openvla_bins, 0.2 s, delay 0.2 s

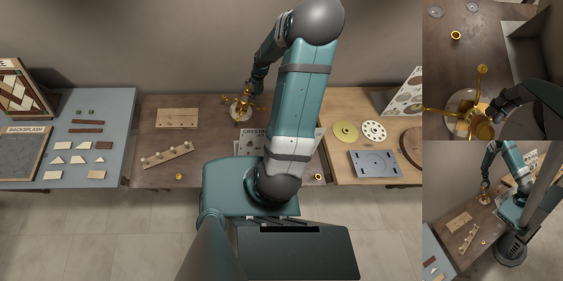R 203 -281 884, -37 -15 92, 49 80 33, 45, tips 15 17 124, 24 77 125, 6 76 125. Base. Head 0 69. Camera 988, 0 -36 -93

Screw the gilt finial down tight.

129 128 129 128 97 48 118 128 128 128 128 128 128 128 128 128 128 128 128 128 128
